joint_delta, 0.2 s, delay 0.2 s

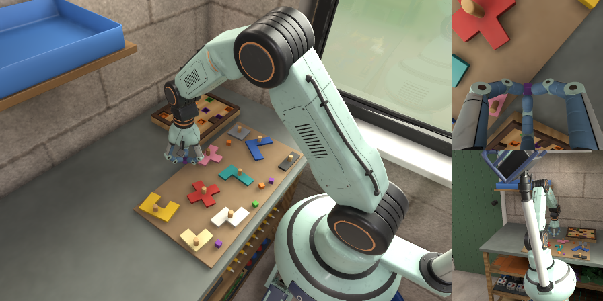R joints 99 37 102 15 44 -21, -108 -507 41, 0 0 -100, 2 -100 0, 13, tips 0 -15 133, 13 8 133, -11 7 132. Torso joints 196. Base. Camera 430 -88 737, -64 -33 -69, -51 86 7

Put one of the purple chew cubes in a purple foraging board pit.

R591571359476585241487t500503498i498497498m501499499 B500500500
